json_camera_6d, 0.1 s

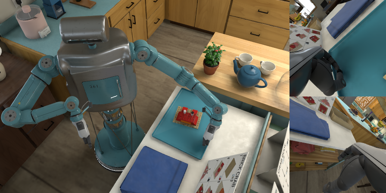R -302 229 1309, 6 62 78, 34 72 -60, 54, tips 15 0 124, 16 95 125, 6 43 74. L 357 264 1426, 4 64 76, 46 -69 56, 3, tips 18 -33 107, 18 -58 109, 7 -43 68. Base. Camera 2130, -6 -62 -78
{"right": {"position": [-0.302, 0.229, 1.309], "rotation": [0.937, -0.304, 0.173, 0.345, 0.719, -0.603], "gripper": 0.054, "thumb": [0.015, 0.000, 0.124], "index": [0.016, 0.095, 0.125], "middle": [0.006, 0.043, 0.074]}, "left": {"position": [0.357, 0.264, 1.426], "rotation": [-0.888, -0.326, 0.324, 0.457, -0.693, 0.557], "gripper": 0.003, "thumb": [0.018, -0.033, 0.107], "index": [0.018, -0.058, 0.109], "middle": [0.007, -0.043, 0.068]}, "base": [0.000, 0.000, 0.000]}

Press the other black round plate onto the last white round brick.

{"right": {"position": [-0.302, 0.229, 1.309], "rotation": [0.937, -0.304, 0.173, 0.345, 0.719, -0.603], "gripper": 0.055, "thumb": [0.015, -0.001, 0.124], "index": [0.016, 0.095, 0.125], "middle": [0.006, 0.043, 0.074]}, "left": {"position": [0.355, 0.253, 1.413], "rotation": [-0.888, -0.326, 0.323, 0.457, -0.692, 0.558], "gripper": 0.000, "thumb": [0.019, -0.041, 0.103], "index": [0.020, -0.049, 0.104], "middle": [0.007, -0.043, 0.065]}, "base": [0.000, 0.000, 0.000]}
